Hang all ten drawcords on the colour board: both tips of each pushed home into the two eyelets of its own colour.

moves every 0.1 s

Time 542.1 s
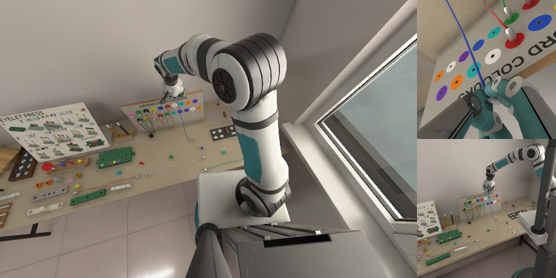C561 R454640394492595529477470592030t500528600i507500644m512516647r487517648l492500644e516537303

Rm494495497r506493497
Rr506493496l519501487
Rm494498495r507495495
hold
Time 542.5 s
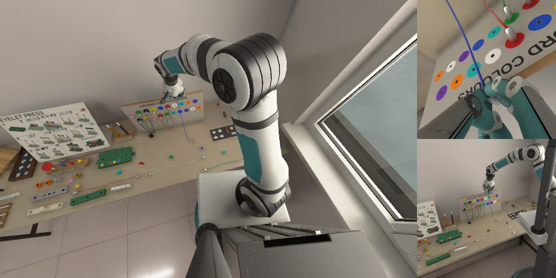C561 R454640394492595529477470592028t500528600i507500644m512515646r487515647l492500644e517537303

hold
hold
hold
R502494495501500500500
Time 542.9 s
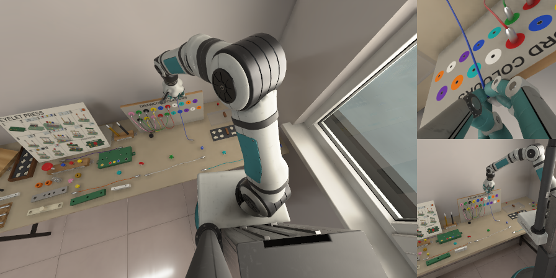C561 R454640393493595529477470592028t500528600i507500644m512515645r488515646l492500644e516537303

R504489489502500501500
R507489477505499502500
R510494466507498502500
R511502460508498502500
